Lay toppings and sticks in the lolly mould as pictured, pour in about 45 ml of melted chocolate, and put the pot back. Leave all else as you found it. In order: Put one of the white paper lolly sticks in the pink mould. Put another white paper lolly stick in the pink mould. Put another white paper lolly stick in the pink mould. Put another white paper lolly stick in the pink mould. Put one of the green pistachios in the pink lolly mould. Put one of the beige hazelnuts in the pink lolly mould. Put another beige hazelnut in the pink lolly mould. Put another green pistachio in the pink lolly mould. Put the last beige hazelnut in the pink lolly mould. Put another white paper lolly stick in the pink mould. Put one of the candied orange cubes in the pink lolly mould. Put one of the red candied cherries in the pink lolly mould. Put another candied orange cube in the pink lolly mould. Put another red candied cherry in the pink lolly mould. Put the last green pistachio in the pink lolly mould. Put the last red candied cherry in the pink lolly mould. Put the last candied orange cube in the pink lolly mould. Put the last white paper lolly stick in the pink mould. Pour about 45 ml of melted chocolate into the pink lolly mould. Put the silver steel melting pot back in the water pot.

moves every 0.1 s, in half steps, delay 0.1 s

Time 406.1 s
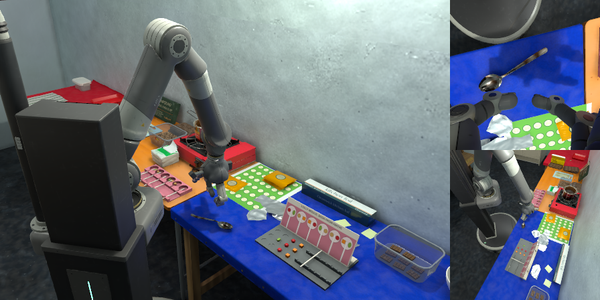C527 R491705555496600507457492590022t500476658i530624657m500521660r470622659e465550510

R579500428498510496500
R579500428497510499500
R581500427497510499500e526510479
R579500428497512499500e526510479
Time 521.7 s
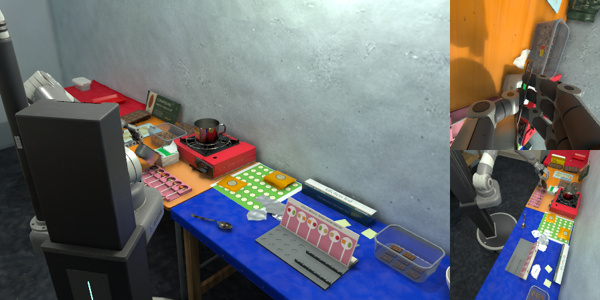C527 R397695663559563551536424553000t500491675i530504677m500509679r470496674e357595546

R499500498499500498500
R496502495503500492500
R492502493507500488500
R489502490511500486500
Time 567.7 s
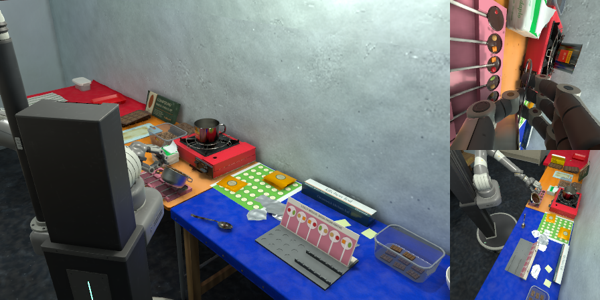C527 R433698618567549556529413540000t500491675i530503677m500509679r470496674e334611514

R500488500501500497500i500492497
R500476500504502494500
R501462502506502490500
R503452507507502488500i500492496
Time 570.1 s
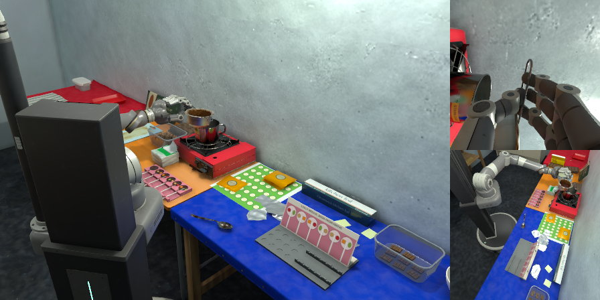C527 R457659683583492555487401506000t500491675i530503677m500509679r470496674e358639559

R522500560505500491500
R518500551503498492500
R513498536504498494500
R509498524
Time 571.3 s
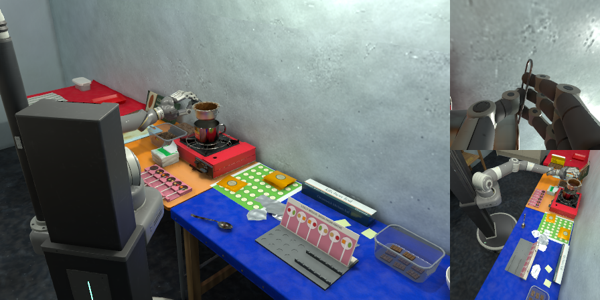C527 R463658700582482554479402500000t500492675i530503678m500509679r470496674e376647572

R502534499497498499500
R500534500
R500536500
R500538500
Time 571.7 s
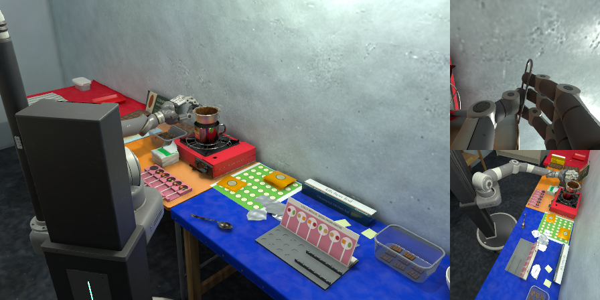C527 R463665700582483555479402500000t500492675i530503678m500509679r470496674e377651571

R502538499
R502536499
R500532500
R500526500
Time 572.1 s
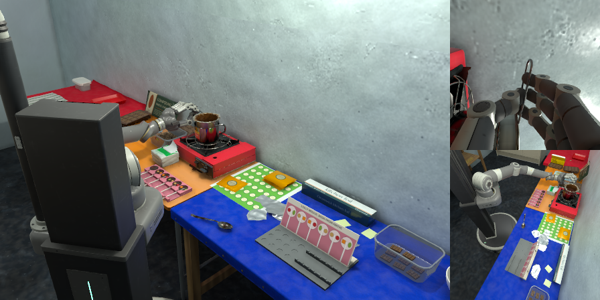C527 R463674700582483555479402500000t500492675i530503678m500509679r470496674e380656572

R499520498503500501500
R500514500
hold
R502502499501502502500r500499499
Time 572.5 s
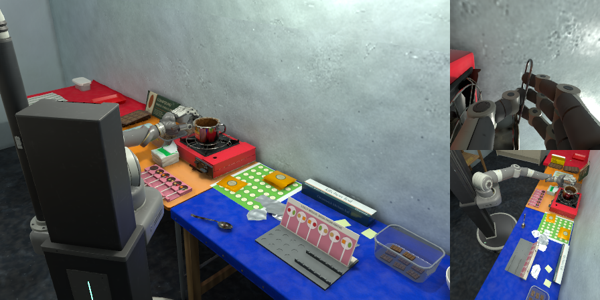C527 R463679700582482555480402498000t500492675i530503678m500509679r470496674e381659572

Rt500509495i500499498m500494496r500507502
Rt500491499i500513500m500508499r500519503
R500498500t500481501i500520501m500513499r500524503
Ri500525502m500519500r500527503
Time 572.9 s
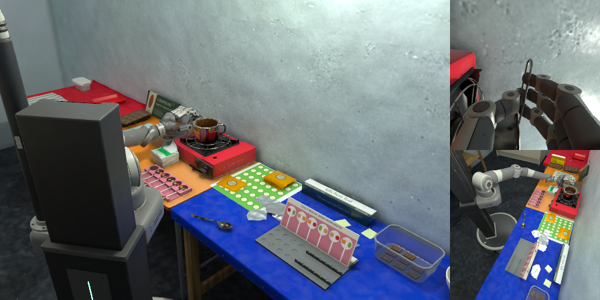C527 R463679700583483554481402498000t500491674i530505677m500511678r470502675e382659572

Rt500480502i500517501m500515500
Rt500489501r500511501
hold
Rt500498500
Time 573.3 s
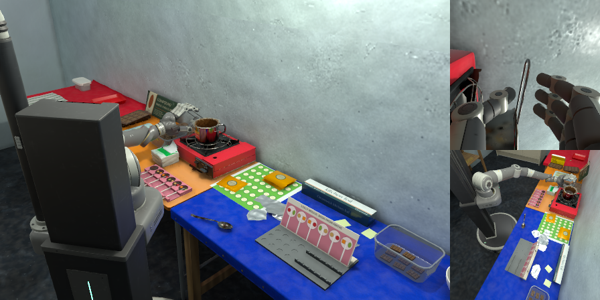C527 R463679700582483554481402498036t500470676i530529678m500529678r470528678e382659572

hold
hold
hold
R487500491
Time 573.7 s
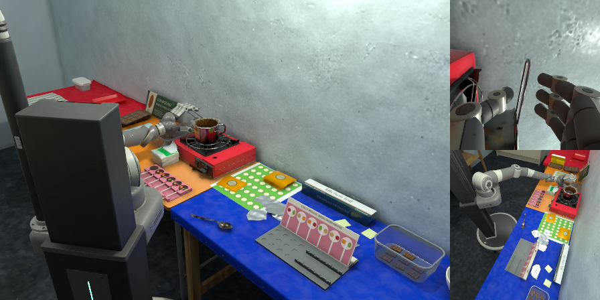C527 R463679700582483554481402498039t500468676i530529678m500530678r470530678e382659572

R474500481
R461498474
R459496469t500496500i500504500m500504500r500504500
R460490470499500503500t500488500i500512500m500512500r500512500
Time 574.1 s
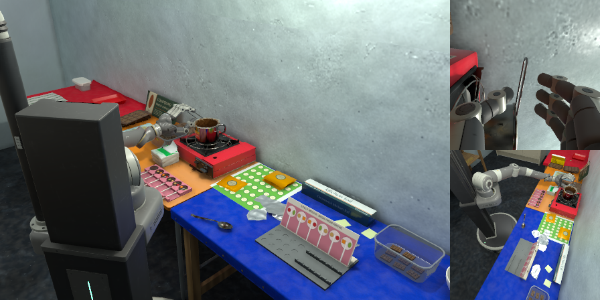C527 R458679697582483554481402498039t500468676i530530678m500530678r470530678e376659569

R461482474496500506500t500480500i500520500m500520500r500520500
R463472473489502514500t500475500i500524500m500525500r500524500
R462460471484502523500i500519500r500519500
R460452472481500526500
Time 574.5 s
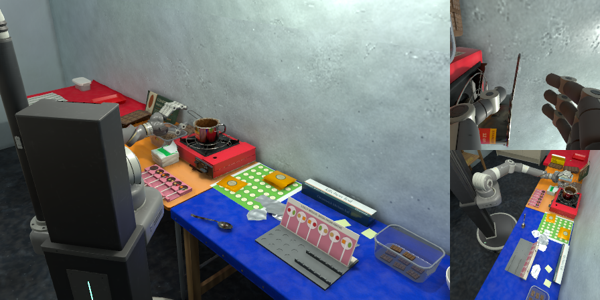C527 R449675690583490555486401502074t500451676i530548679m500548678r470548678e364651563

R462452471481500529500
R463454473481502526500
R467458478482502524500
R475468485487502519500
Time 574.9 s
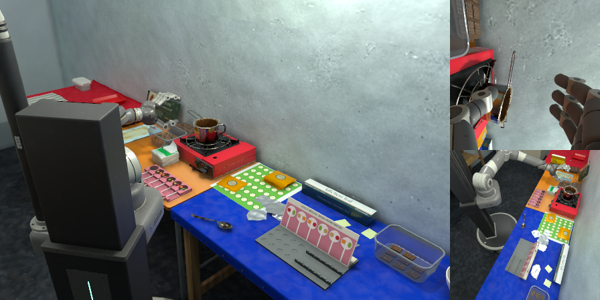C527 R441666684582514555506401516095t500440676i530558679m500558678r470558678e356624557

R484478490493502512500
R493490494496500506500
hold
hold
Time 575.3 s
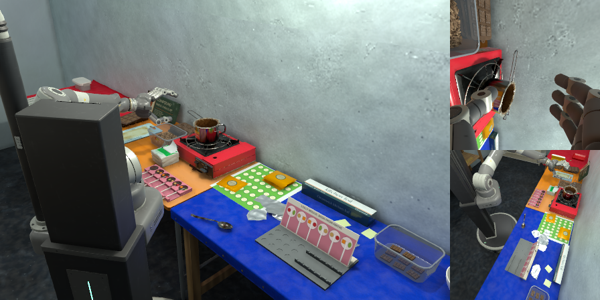C527 R436661681580525554515404523095t500440676i530559678m500558678r470559678e358610554

hold
hold
hold
hold
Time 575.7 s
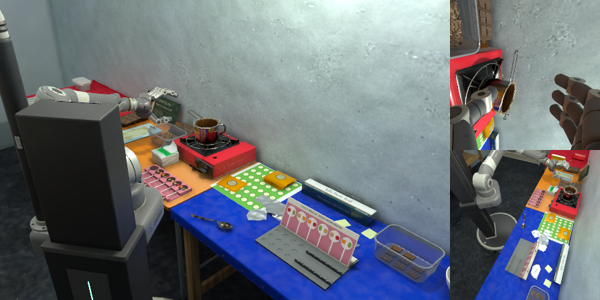C527 R437661681580526554515404523095t500440676i530559678m500558678r470559678e358609554

hold
hold
hold
hold
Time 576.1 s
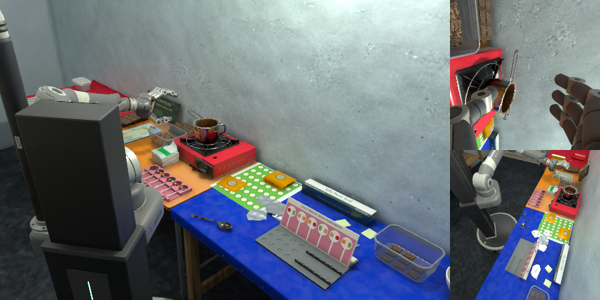C527 R437661681580526554515404523095t500440676i530559678m500558678r470559678e358609554

hold
hold
hold
hold
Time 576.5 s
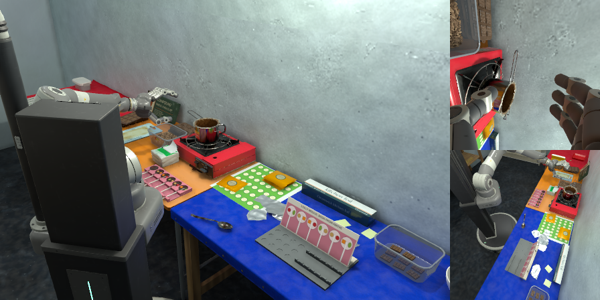C527 R437661681580526554515404523095t500440676i530559678m500558678r470559678e358609554

hold
hold
hold
hold
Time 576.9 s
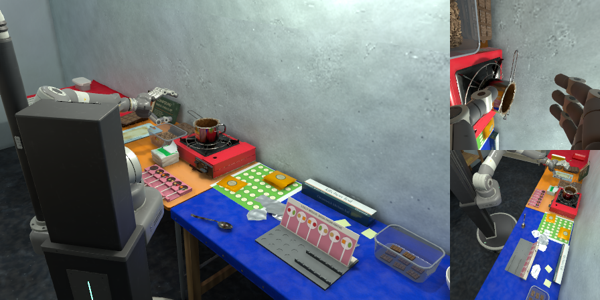C527 R437661681580526554515404523095t500440676i530559678m500558678r470559678e358609554

done
